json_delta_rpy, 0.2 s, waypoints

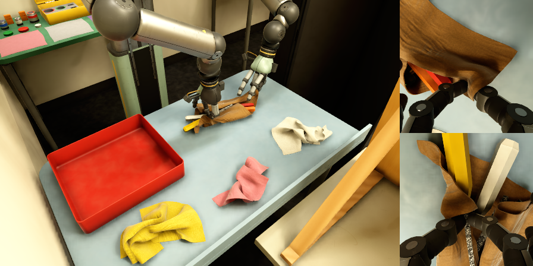R 365 47 37, -5 7 -100, -99 11 6, 0, tips 0 -10 145, 23 78 145, 0 8 148, -23 78 145. L 376 268 51, 6 -31 -95, -17 93 -31, 0, tips 0 11 146, 23 -78 145, 0 -5 148, -23 -78 145. Base. Camera 974 -440 714, -58 41 -70, 60 80 -2

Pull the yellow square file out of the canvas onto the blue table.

{"right": {"position": {"x": 0.7, "y": -0.1, "z": 0.2}, "rotation": {"roll": 0.0, "pitch": 1.1, "yaw": 0.0}, "thumb": {"thumb_x": 0.0, "thumb_y": 16.6, "thumb_z": -7.5}, "index": {"index_x": 0.0, "index_y": -0.4, "index_z": 0.2}, "middle": {"middle_x": 0.0, "middle_y": -25.7, "middle_z": -13.8}, "ring": {"ring_x": 0.0, "ring_y": -0.2, "ring_z": 0.1}}, "left": {"position": {"x": -3.1, "y": 0.1, "z": 3.0}, "rotation": {"roll": 0.1, "pitch": 0.0, "yaw": 0.0}, "thumb": {"thumb_x": 0.0, "thumb_y": -24.6, "thumb_z": -12.9}, "index": {"index_x": 0.0, "index_y": 0.1, "index_z": 0.0}, "middle": {"middle_x": 0.0, "middle_y": 34.1, "middle_z": -22.2}, "ring": {"ring_x": 0.0, "ring_y": -0.4, "ring_z": 0.1}}, "base": {"forward": 0.0, "left": 0.1, "turn_left": 0.0}}
